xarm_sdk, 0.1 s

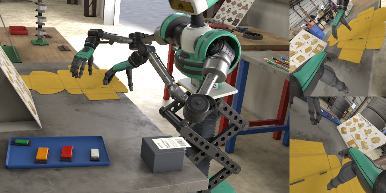R 549 -206 74, 8 11 -99, 67 73 13, 96, tips 15 -12 123, 21 106 124, 4 106 125, -13 107 122, -28 104 102. L 446 31 96, 6 -7 -100, -73 68 -9, 96, tips 15 12 123, 21 -106 124, 4 -106 125, -12 -107 122, -28 -104 102. Base. Camera 1019 1712 688, -36 -87 -34, -93 35 9
right.set_servo_cartesian([548.9, -205.5, 74.0, 172.3, -1.1, 137.6])
right.set_gripper_position(850)
right.move_thumb(15.0, -12.1, 123.0)
right.move_index(21.1, 105.7, 124.2)
right.move_middle(4.0, 106.3, 125.3)
right.move_ring(-12.5, 106.7, 121.6)
right.move_little(-28.1, 104.4, 102.2)
left.set_servo_cartesian([446.2, 31.1, 96.0, -175.0, -0.7, -132.7])
left.set_gripper_position(850)
left.move_thumb(15.1, 12.0, 123.1)
left.move_index(21.1, -105.7, 124.2)
left.move_middle(4.0, -106.2, 125.3)
left.move_ring(-12.5, -106.9, 121.5)
left.move_little(-28.1, -104.4, 102.2)
base.move(0.0, 0.0, 0.0)

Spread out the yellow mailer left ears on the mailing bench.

right.set_servo_cartesian([570.0, -216.9, 49.6, 170.5, -0.2, 146.7])
right.move_thumb(14.9, -12.0, 123.1)
right.move_index(21.1, 105.6, 124.3)
right.move_ring(-12.6, 106.7, 121.6)
left.set_servo_cartesian([423.6, -11.3, 78.6, -174.0, -0.4, -140.2])
base.move(0.0, 0.1, 0.0)
